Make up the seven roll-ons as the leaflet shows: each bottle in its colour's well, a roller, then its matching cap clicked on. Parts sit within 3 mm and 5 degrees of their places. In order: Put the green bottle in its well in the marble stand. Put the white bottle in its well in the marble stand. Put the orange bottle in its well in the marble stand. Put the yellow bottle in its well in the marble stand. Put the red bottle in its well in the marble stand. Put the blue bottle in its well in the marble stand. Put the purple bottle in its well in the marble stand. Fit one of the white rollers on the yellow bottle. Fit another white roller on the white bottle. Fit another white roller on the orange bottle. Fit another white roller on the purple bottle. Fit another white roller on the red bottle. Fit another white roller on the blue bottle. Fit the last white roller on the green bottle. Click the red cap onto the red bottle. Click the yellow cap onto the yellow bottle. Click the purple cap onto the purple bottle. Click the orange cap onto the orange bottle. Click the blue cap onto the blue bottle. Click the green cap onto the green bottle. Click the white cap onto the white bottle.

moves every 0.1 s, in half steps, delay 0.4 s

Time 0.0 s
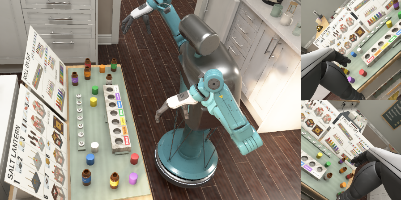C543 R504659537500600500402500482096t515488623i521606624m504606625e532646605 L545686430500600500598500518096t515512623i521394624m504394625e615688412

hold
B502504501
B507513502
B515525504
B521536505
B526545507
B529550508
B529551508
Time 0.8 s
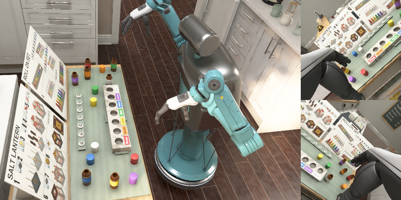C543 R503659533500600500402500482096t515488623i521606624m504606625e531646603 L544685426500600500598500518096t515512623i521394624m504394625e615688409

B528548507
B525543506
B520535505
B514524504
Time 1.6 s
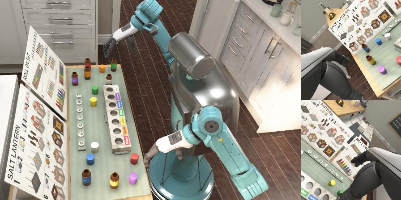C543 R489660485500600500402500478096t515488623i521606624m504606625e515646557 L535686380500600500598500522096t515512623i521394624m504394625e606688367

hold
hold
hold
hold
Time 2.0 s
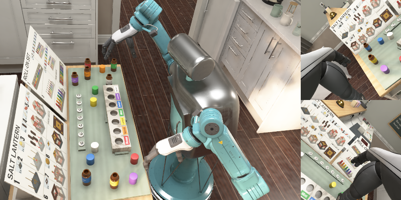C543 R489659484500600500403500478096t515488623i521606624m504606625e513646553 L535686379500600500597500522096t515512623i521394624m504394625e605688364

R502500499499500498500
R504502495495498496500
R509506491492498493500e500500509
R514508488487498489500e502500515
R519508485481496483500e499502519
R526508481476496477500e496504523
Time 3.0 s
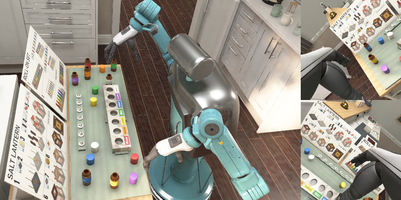C543 R493661480511599489404508475096t515488623i521606624m504606625e513647556 L534686379500600500597500522096t515512623i521394624m504394625e605688364

R556478478457504444500e498512542
R557466480454508438500e499512544
R557452482454512429500e501514547
R549436489453514419500e502514549
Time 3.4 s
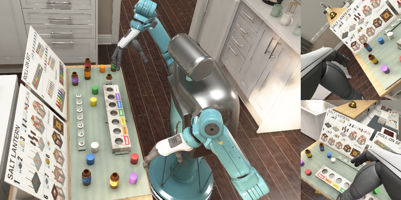C543 R503661474536587466408526470096t515488623i521606624m504606625e513648562 L534686379500600500597500522096t515512623i521394624m504394625e605688364

R537420498452518413500e501518552
R520410507454522404500e502522554
R498404517456524396500e505524554
R472400527457526389500e508524555
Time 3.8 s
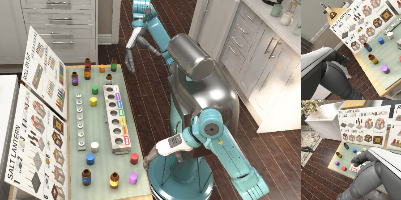C543 R516651469564546439425554462096t515488623i521606624m504606625e513650571 L534686379500600500597500522096t515512623i521394624m504394625e605688364

R443406538458526384500e508528555
R416420551460526378500e509530554
R390442561462528373500e511532553
R371468572463528367500e513534552
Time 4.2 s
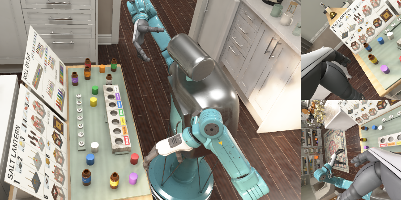C543 R518629470560475424467579448096t515488623i521606624m504606625e514654582 L534686379500600500597500522096t515512623i521394624m504394625e605688364

R358500581463528363500e514536550
R349536591462530361500
R354570595462532361500
R371596594463532363500
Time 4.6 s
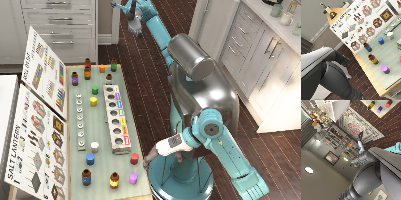C543 R497612482495425434523564427096t515488623i521606624m504606625e516660593 L534686379500600500597500522096t515512623i521394624m504394625e605688364

R396614592462532370500
R421626589463534379500
R448630584468534388500
R471628576470534396500
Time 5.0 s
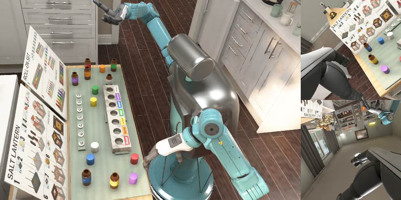C543 R463623502417458463540502408096t515488623i521606624m504606625e519667603 L534686379500600500597500522096t515512623i521394624m504394625e605688364

R492620568472536404500
R510612563476536411500
R524602555480534418500
R533592551484532426500
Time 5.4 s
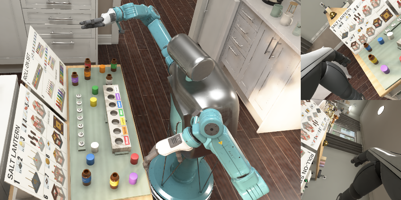C543 R448652522406533486498457410096t515488623i521606624m504606625e521674609 L534686379500600500597500522096t515512623i521394624m504394625e605688364

R538580543486530434500
R541566537489526442500
R540554531493522451500
R538544527497520458500
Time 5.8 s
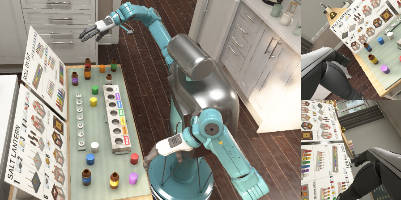C543 R452677535442581496449459425096t515488623i521606624m504606625e523678612 L534686379500600500597500522096t515512623i521394624m504394625e605688364

R532534521498516467500
R525524516497512474500
R517516511499508482500
R508508507501504490500
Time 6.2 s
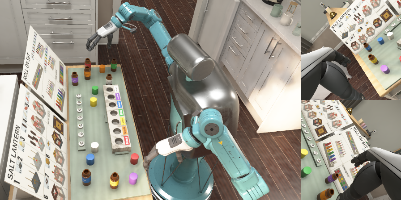C543 R462692542477597496424480439096t515488623i521606624m504606625e525681615 L534686379500600500597500522096t515512623i521394624m504394625e605688364

R504502503501502497500
R500500500
hold
hold
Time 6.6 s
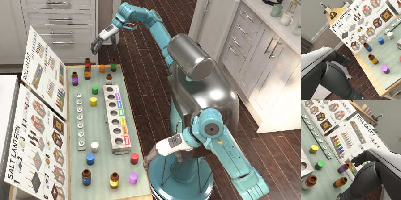C543 R467696545493600496417492445096t515488623i521606624m504606625e526683616 L534686379500600500597500522096t515512623i521394624m504394625e605688364

R501502502
R507514517t500506501i500494501m500494500
R516530537t500511501i500489501m500488500e518546524
R526548559499500498500t500511501i500488501m500488500e533568534
R531560572t500512500i500488500m500488500
R533568576t500512500i500489500m500488500
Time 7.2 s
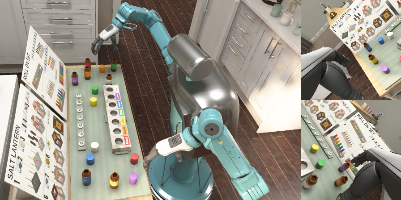C543 R468697546494600496416493446096t515488623i521606624m504606625e526683616 L534686379500600500597500522096t515512623i521394624m504394625e605688364

R532570569t500512500i500489500m500488500
R524562551t500502500i500500499m500499500
R515548531t500506500i500497500m500499500
R505526513502498499500t500501500i500498500m500498500
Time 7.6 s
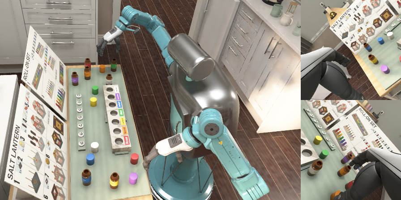C543 R472706557494600496416493446078t515500624i521592626m504594625e533695622 L534686379500600500597500522096t515512623i521394624m504394625e605688364

R502510503t500504500i500494500m500495500
Rt500503500m500495500
R500500500t500503500i500498500m500499500
Rt500510499i500495500m500497499
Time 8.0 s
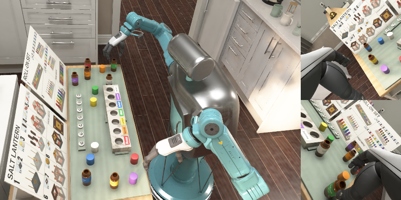C543 R478719568494600496416493446062t515509624i521586625m504586625e546707627 L534686379500600500597500522096t515512623i521394624m504394625e605688364

Rt499500500i500499500m500499500
R500502500t500505500i500496500m500497500
R500522500i500496500m500496500
R501542502t500504500m500495500
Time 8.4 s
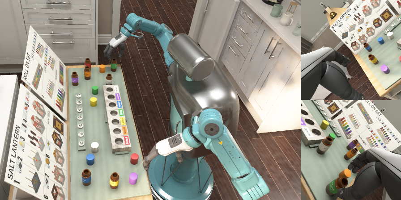C543 R478720568495600496417493445053t515513624i521580625m504581625e547708627 L534686379500600500597500522096t515512623i521394624m504394625e605688364

R501548502t500504500i500495500m500495500
R500538500t500504500i500495500m500495500
R500522500m500495500
R500508500t500504500i500496500m500495500
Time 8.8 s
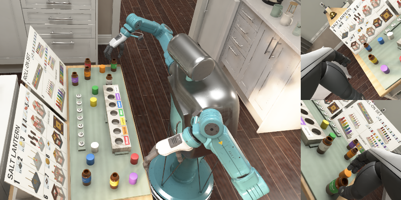C543 R478722568494600496416493445044t515518624i521576625m504578625e547708627 L534686379500600500597500522096t515512623i521394624m504394625e605688364

Rt500504500i500496500m500495500
Rt500504500i500496500m500495500
R500500500t500499500i500501500m500495500
Rt500504499i500498499m500499499
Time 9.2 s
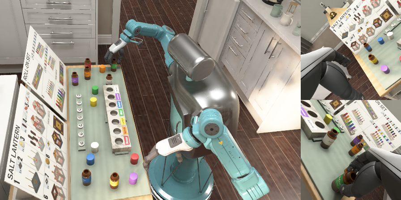C543 R478729569495600496416493445034t515522624i521570625m504572625e551710628 L534686379500600500597500522096t515512623i521394624m504394625e605688364

Rt501511498i500494499m500499499
Rt501516496i500491498m500498498
Rt500511498i500494499m500497499
R500496500t500511498i499492498m500496499
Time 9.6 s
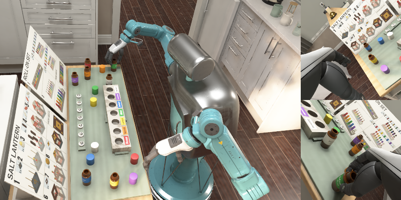C543 R478730568495600496417493445030t515523625i521568626m504568626e551710628 L534686379500600500597500522096t515512623i521394624m504394625e605688364

R501478497
R501456493
R503434476
R504422454t501512497i500492498m500496499
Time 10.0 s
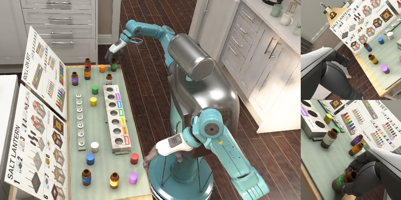C543 R478730569495600496417493445027t516526624i521568625m504569625e551710628 L534686379500600500597500522096t515512623i521394624m504394625e605688364

R506426433t501513497i500491498m500495499
R508442416t501515496i500490497
R510458403t501516496e436434467
R510470398m501495498
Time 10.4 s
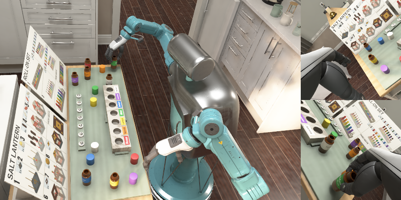C543 R478721566495600496417493445028t515525625i521567625m504568625e547707627 L534686379500600500597500522096t515512623i521394624m504394625e605688364

R512478397
R513488395
R510492394
R510496394e444438433
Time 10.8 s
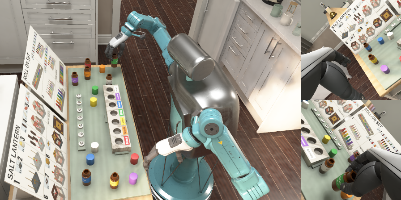C543 R480709549495600496417494445027t515526624i521567625m504568625e533695622 L534686379500600500597500522096t515512623i521394624m504394625e605688364

R510498394e451436424
R513502395
R513506395
R511508396
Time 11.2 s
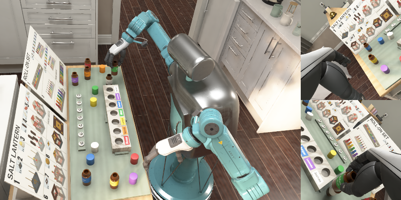C543 R482705527495600497416494445027t515526624i521567625m504568625e519681611 L534686379500600500597500522096t515512623i521394624m504394625e605688364

R511514396e466462402
R512520397e473468401
R510532403e474482403
R509544413e475496413
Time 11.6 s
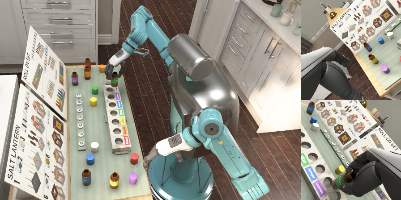C543 R484706505495600497416494445027t515526624i521567625m504568625e509669593 L534686379500600500597500522096t515512623i521394624m504394625e605688364

R506548440498500501500
R503544469
R501526490
hold
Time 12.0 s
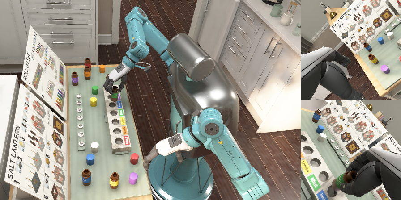C543 R486710483495600497416494445027t515526624i521567625m504568625e502662572 L535686379500600500597500522096t515512623i521394624m504394625e605688364

hold
hold
Rt502516496
hold
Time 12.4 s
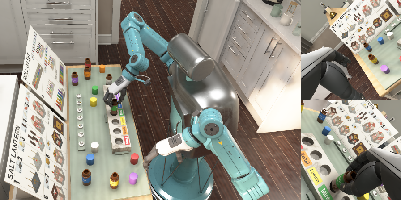C543 R487719475495600497416494446027t515526624i521567625m504568625e498664562 L534686379500600500597500522096t515512623i521394624m504394625e605688364

hold
hold
R499504503
R499510503
R501518502
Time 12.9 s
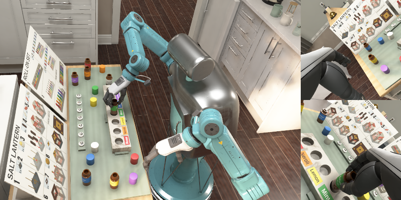C543 R487719475495600496416493446027t516526624i521567625m504568625e498664562 L534686379500600500597500522096t515512623i521394624m504394625e605688364

R501522502
R501524502
R500524500
R500520500
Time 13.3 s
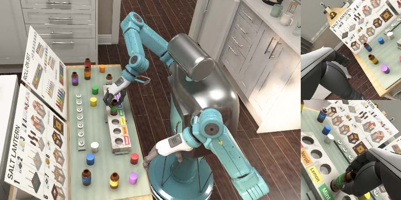C543 R487720475495600496416493446027t516526624i521567625m504568625e498664563 L534686379500600500597500522096t515512623i521394624m504394625e605688364

R500512500
R500506500
hold
R500502500
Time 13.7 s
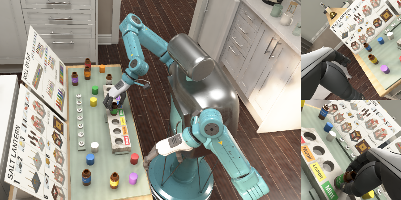C543 R487725475495600496416493446027t516526624i521567625m504568625e497667562 L534686379500600500597500522096t515512623i521394624m504394625e605688364

hold
hold
Rt501508498i499495499m500497499
R500500500t501500500i500499500m500499500
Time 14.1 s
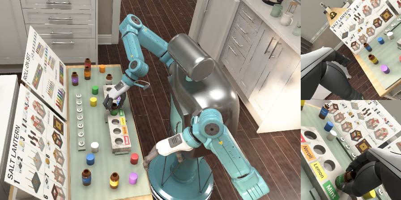C543 R487726475495600496416493446027t516526624i521567625m504568625e496667562 L534686379500600500597500522096t515512623i521394624m504394625e605688364

Rt500499500i500501500m500501500
Rt500499500i500502500m500502500
Rt500498500i500502500m500503500
R501498502t500497500i500503500m500503500
R499482507t499492500i500509500m500508500
R496464521t499491500i500509500m500508500e515484526
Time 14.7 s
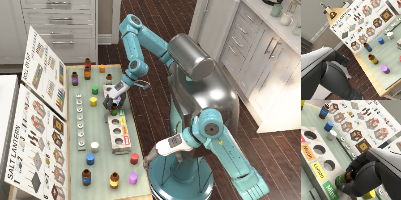C543 R487726475495600496416493446029t516524625i521568625m504568625e496667562 L534686379500600500597500522096t515512623i521394624m504394625e605688364

R489462550500496500500t499493500e518492561
R484472578500492500500m500503500e520508594
R479484594500492500500e523524608
R477492599500492500500e531534609
